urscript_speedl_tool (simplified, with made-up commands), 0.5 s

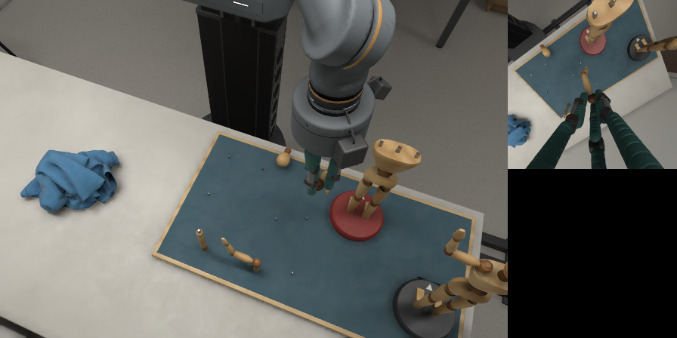R 113 557 290, 6 100 -6, 98 -7 -21, 19. Base. Camera 891, 1 87 49, 100 -1 0

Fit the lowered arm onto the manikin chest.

speedl(in_tool([0.080, 0.212, -0.079, -0.11, 0.12, 1.55]), a=5)
rq_move(254)
set_base([0.000, 0.000, 0.000])
